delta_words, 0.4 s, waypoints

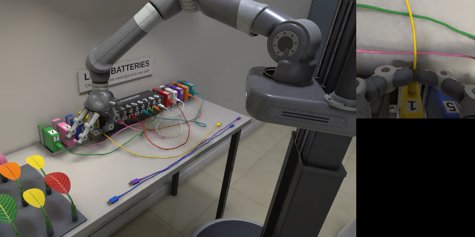R -256 558 922, 1 100 -10, -60 -7 -80, 1, tips 0 -15 158, 30 123 158, 0 10 159, -30 125 156. Base. Camera 608, 4 46 89, 100 -8 0

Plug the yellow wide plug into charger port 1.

R right 5 up 14 near 3 tipaway 0 open 22t500490500i500502499m500513501r500500501 B500500500
